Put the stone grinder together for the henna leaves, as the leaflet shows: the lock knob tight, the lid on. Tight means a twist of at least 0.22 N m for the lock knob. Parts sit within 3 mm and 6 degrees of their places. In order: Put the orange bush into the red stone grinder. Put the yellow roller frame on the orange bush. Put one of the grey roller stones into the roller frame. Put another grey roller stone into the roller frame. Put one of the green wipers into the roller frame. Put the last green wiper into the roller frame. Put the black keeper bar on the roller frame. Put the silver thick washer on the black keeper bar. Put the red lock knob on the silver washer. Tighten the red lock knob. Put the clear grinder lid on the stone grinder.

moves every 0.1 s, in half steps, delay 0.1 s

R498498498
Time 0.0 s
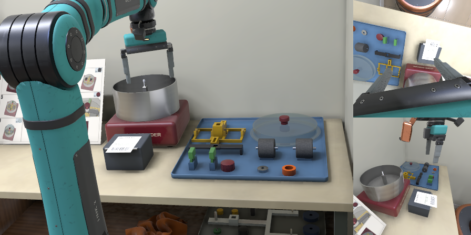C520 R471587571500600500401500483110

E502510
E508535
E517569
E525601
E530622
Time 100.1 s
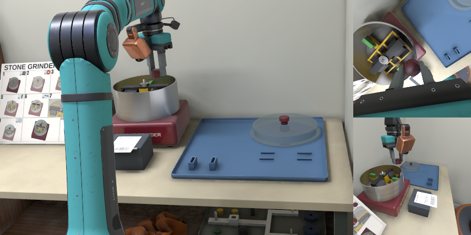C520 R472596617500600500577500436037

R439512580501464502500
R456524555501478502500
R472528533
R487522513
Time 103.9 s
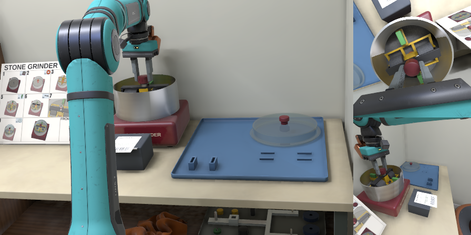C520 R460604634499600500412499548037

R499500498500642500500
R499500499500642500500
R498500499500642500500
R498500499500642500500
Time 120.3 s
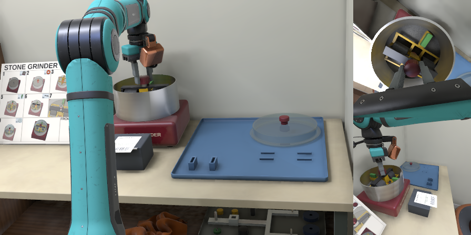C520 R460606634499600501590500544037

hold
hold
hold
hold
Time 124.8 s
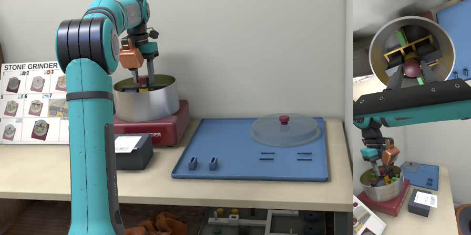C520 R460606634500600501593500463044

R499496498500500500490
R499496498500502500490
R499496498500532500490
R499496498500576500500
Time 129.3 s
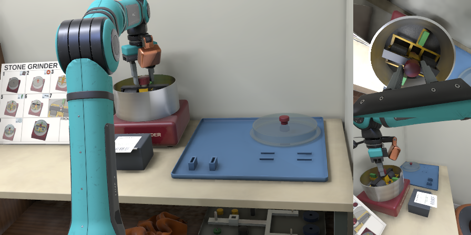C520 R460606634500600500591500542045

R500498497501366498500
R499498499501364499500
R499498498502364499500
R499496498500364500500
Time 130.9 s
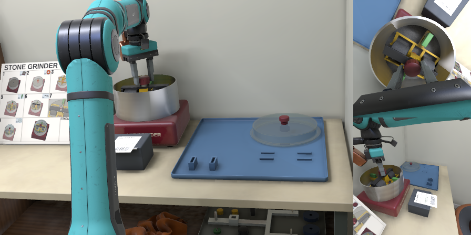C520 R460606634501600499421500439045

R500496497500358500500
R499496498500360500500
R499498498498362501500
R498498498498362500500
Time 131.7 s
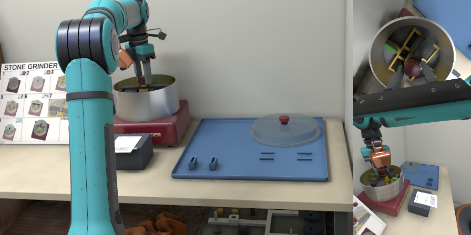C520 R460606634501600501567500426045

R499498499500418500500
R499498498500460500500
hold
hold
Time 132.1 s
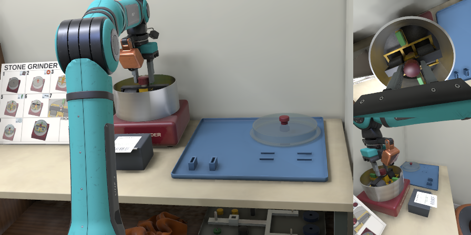C520 R460606634500600501593500463045

hold
R499496496500500500460
R499496496500500500460
R499496496500500500460
R499496496500500500490
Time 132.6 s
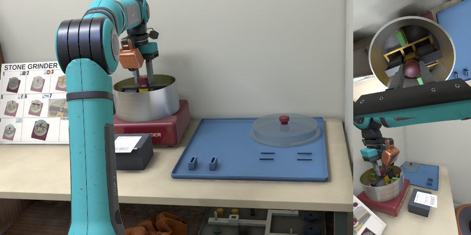C520 R460606634500600501593500463037

R499496496500502500490
R499496498500532500490
R499496496500576500500
R498496496500614500500
R498496497500632500500
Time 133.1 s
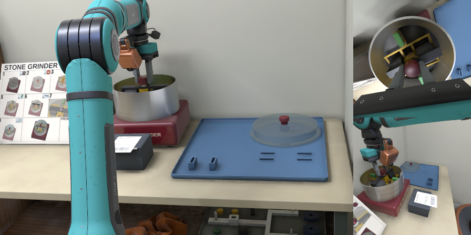C520 R460606634500600501586500449037

R497496497500638500500
R500496497500638500500
R499496497500638500500
R499496498500638500500
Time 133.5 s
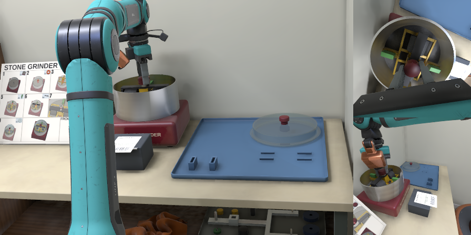C520 R460606634501600500524500403037

R498496498500638500500
R498496498500638500500
R499496498500638500500
R499496498500640500500
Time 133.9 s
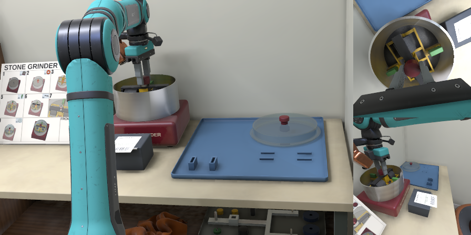C520 R460606634501600500455500411037

R499496499500630500500
R498496499500592500500
hold
hold
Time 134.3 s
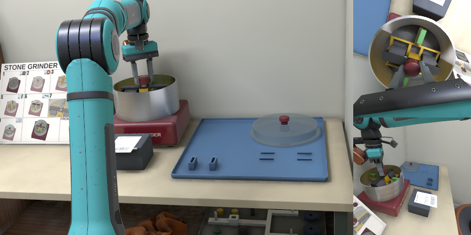C520 R460606634500600500404500473038

hold
hold
R498498498500546500500
R498498498500590500500
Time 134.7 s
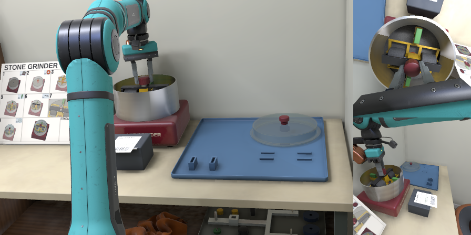C520 R460606634500600499402500479037

R498498498500624500500
R500498498500626500500
R500496498500592498500
R499496498500550500500
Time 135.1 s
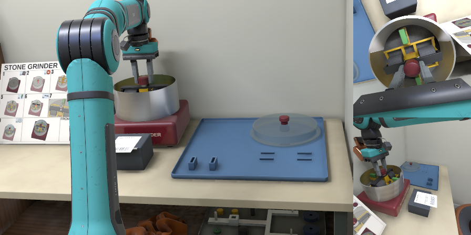C520 R460606634500600499407500536038

hold
hold
hold
hold
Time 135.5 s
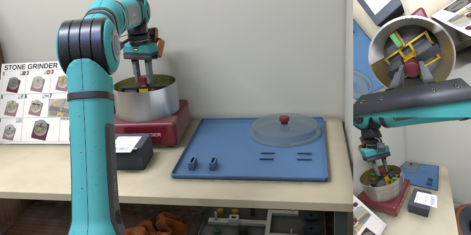C520 R460606634499600499416500554037

R498496497500504500510
R498496497500502500508
hold
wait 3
R499480498
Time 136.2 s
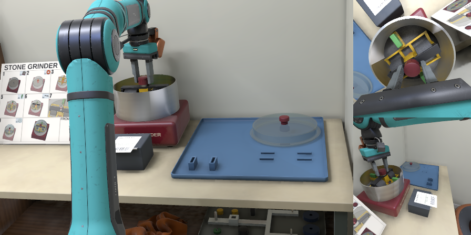C520 R460606634499600499416500555045

R501462497
R504442495
R513434494
R534436490503500498500
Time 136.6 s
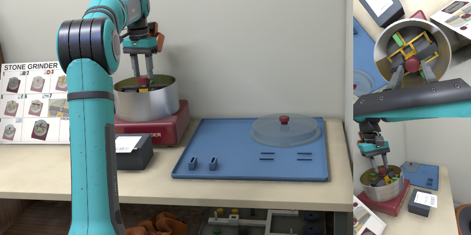C520 R460600634499600499416500555045

R558446483505500497500
R589462472508498495500
R616480465510498493505
R635498462512498492500
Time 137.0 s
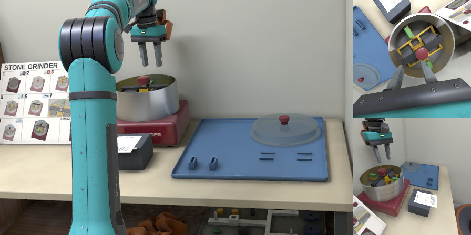C520 R471592631501600502416500554045

R644512462513498491500
R646522461515496490500
R646530462516496488500
R644536462518496487500
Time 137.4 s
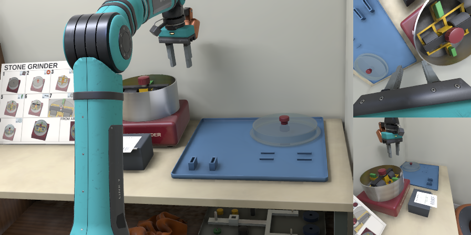C520 R495594625505599510415499553050

R643540462519496486500
R640544462521496488500
R641548463519496489500
R638550463518496487500
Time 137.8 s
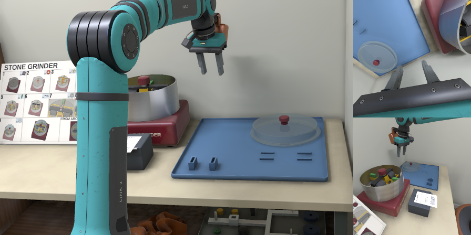C520 R520602619511597521414499551050

R638556463518496487500
R635560463518496487500
R633564463517496489500
R631570465515496490500
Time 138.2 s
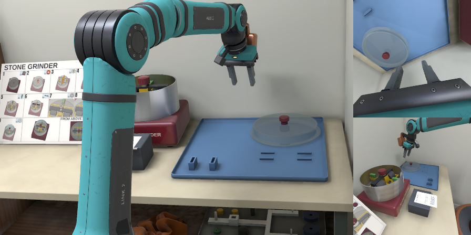C520 R543611613517594531413499549050

R624574465513498491500
R609574470512498493500
R586572476511498494500
R559564483
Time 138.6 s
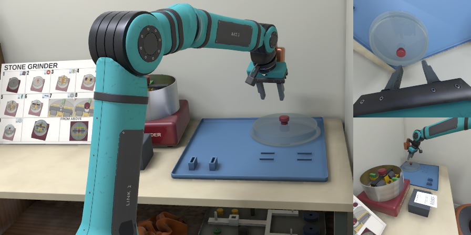C520 R564624608520590538412499547050

R535550489503500496500
R514528493
hold
hold
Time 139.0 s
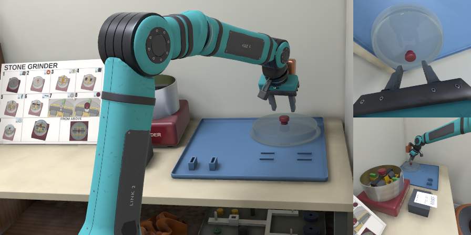C520 R570632606521589540412500547050

hold
hold
R500510500
R500522500
R500534500
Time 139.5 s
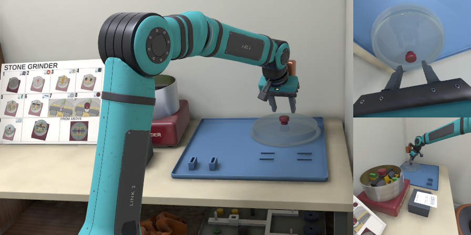C520 R570634606521589540412500547050

R499536498
R499530498
R498524496
R499514498
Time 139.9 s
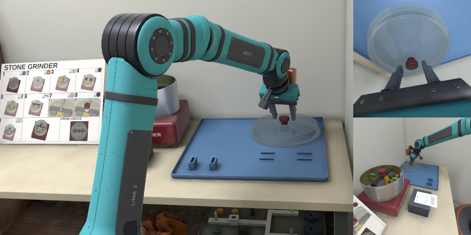C520 R570640606521589540412500547050

R499508498
R499502498
hold
R499496498502500499460
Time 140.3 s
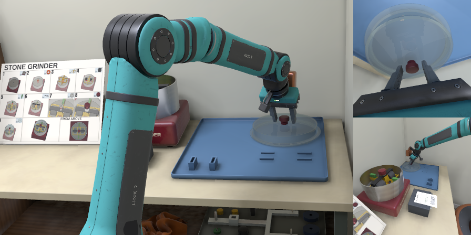C520 R570642606521589540412500547050

R499496498502500499460
R499496498500500500460
R499496498500500500469
hold
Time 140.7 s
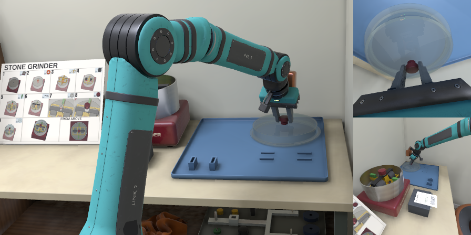C520 R570642606521589540412500547031

hold
R499480498
R496462497
R495436498
R490416498
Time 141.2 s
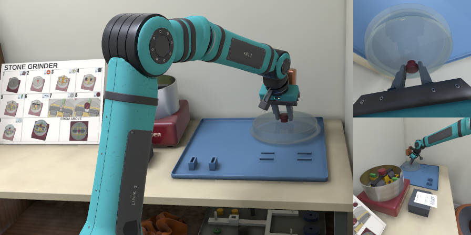C520 R570639606521589540412500547031

R479392504
R462374508
R437366514
R418366519500498500500
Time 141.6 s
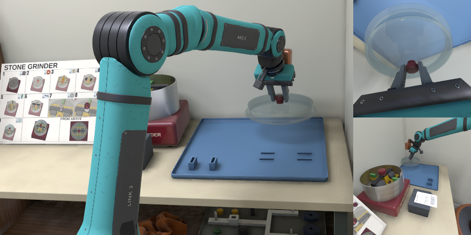C520 R566621607521589540412500547031

R400378524
R387388528500498500500
R375402531
R367412533
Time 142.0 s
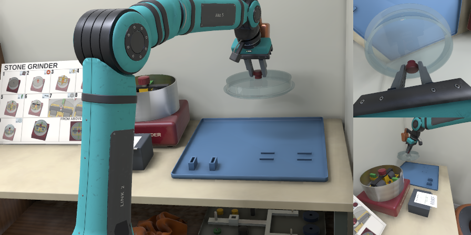C520 R549601612521589540411500546031

R360424534500498500500
R356434534
R352442535501496502500
R350448535
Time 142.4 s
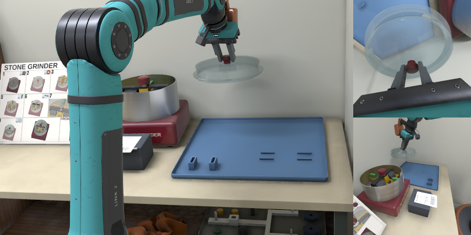C520 R526589618521589540411501545031

R347456539
R345464539
R344472539500498500500
R345480537
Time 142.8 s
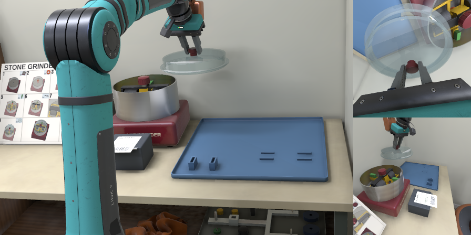C520 R500582625520589540411500545031

R343490537
R347500537501498502500
R361514534
R383526528
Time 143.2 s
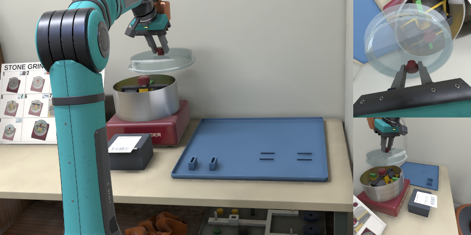C520 R474581631520589541410500544031

R418534518
R450536510
R478524504
hold
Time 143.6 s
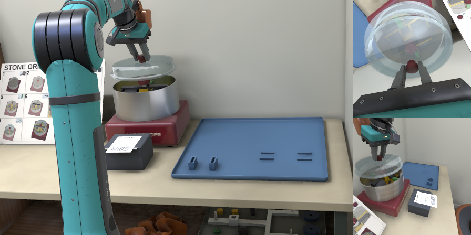C520 R461587635520589541410500544031

hold
hold
R499512498502498499500
R499526498
R498534496
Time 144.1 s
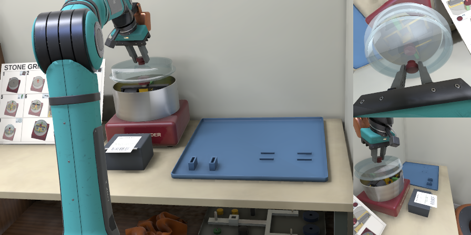C520 R460588635519589541410500543031

R498532496
R498526496
R499518498
R499512498
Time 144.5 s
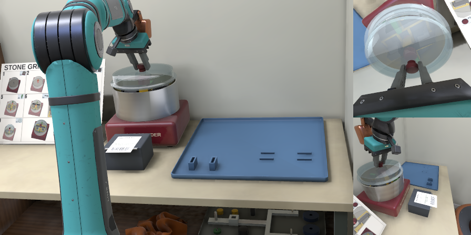C520 R460595635519589542410500543031

R499506498
R499504498
R499502498
hold
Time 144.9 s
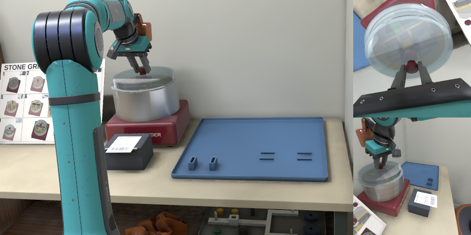C520 R460597635519589542410500543031

hold
R498498496
hold
hold
R499498498500500500510
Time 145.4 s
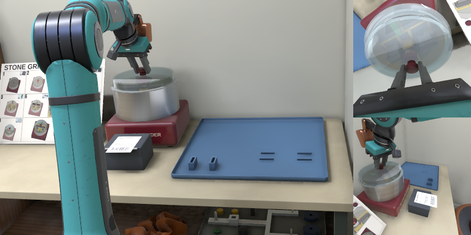C520 R460597635519589542410500543031

R499498498500500500508
hold
R499498498
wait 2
R499482498
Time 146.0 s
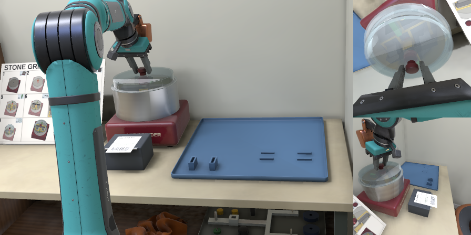C520 R460597635519589541410500543039

R498464496
R498440495
R495422489
R489406474
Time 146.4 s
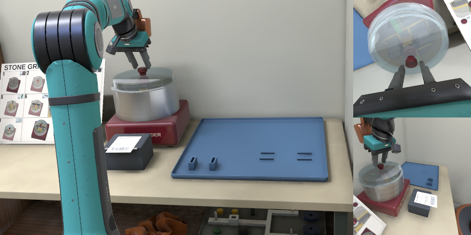C520 R460591635519589541410500543039

R481402458
R475412445
R475430443
R477462453
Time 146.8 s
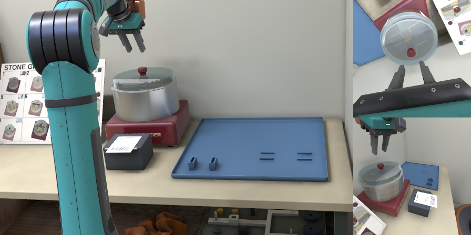C520 R457576628519589542410500543039

R482486464
R490500478
hold
hold
